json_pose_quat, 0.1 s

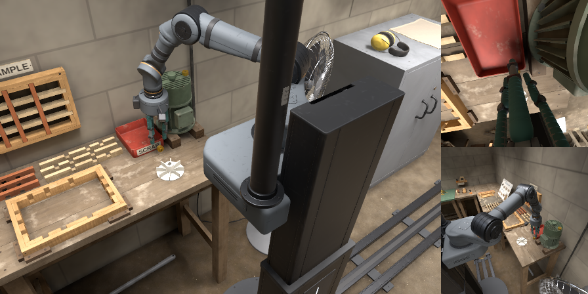R 603 97 67, 10 1 -99, 53 -85 5, 44. Base. Camera -424 538 915, 63 -45 -64, -58 -81 1
{"arm": {"position": [0.603, 0.097, 0.067], "rotation": [0.012, 0.960, 0.276, 0.051], "gripper": 0.044}, "base": [0.000, 0.000, 0.000]}

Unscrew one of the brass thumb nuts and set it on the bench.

{"arm": {"position": [0.603, 0.095, 0.048], "rotation": [0.012, 0.961, 0.273, 0.050]}}
